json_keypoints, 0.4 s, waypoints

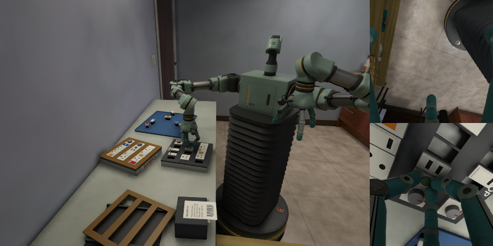R 474 -197 68, 1 0 -100, 52 -85 0, 12, tips 0 -25 146, 7 4 147, -8 4 147. L 354 280 296, 0 0 -100, 0 -100 0, 142, tips 0 82 147, 71 -41 147, -71 -41 147. Base. Camera 1161 496 658, -62 -65 -43, -72 69 -1
{"right": {"points": [472.5, -196.7, 187.7, 465.4, -183.1, 67.6, 481.8, -210.1, 67.7], "thumb": [0.0, -24.7, 146.4], "index": [6.9, 4.1, 146.7], "middle": [-7.6, 4.1, 146.5]}, "left": {"points": [353.9, 279.9, 415.6, 353.9, 198.7, 295.7, 353.8, 360.8, 295.4], "thumb": [0.0, 82.0, 146.6], "index": [71.1, -41.1, 146.5], "middle": [-71.1, -41.0, 146.5]}, "base": [0.0, 0.0, 0.000]}

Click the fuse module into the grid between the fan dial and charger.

{"right": {"points": [470.0, -196.7, 163.2, 463.1, -184.2, 43.1, 478.4, -209.4, 43.3], "thumb": [0.0, -23.7, 146.6], "index": [7.0, 4.0, 145.9], "middle": [-5.2, 3.8, 146.7]}, "left": {"points": [355.3, 280.0, 415.1, 355.1, 198.8, 295.2, 355.1, 360.9, 295.0]}, "base": [-0.1, 0.1, 0.000]}
